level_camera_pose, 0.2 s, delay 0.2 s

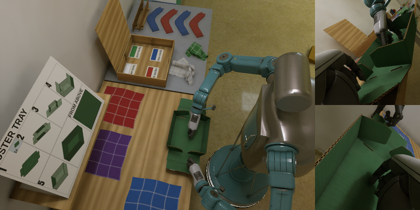R 200 1248 584, -1 100 0, -39 0 -92, 39, tips 15 10 114, 15 83 115, 6 44 75. L 170 1214 353, -18 89 42, 35 46 -82, 26, tips 17 -18 107, 16 -75 108, 6 -44 74. Base. Camera 1256, 0 85 52, 100 0 0
R550812396499600500461500408039t500500500i500500500m500500500 L543804338482589542535546418026t500500500i500500500m500500500 B500500500

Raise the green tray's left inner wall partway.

R550814396500600500461500408038t501502501i500502501 L543796344488591539528541413025t500499499i500499500
